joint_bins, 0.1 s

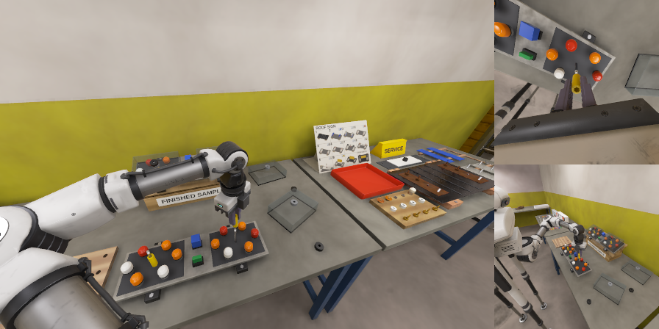R joints -52 108 77 125 -111 -90 -115, 604 -91 161, 1 0 -100, 64 -77 1, 16. Torso joints 621. Base. Camera 256 -26 584, 81 -25 -53, -29 -96 0

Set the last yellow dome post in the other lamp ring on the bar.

128 126 131 128 130 129 128 23 128 128 128 128
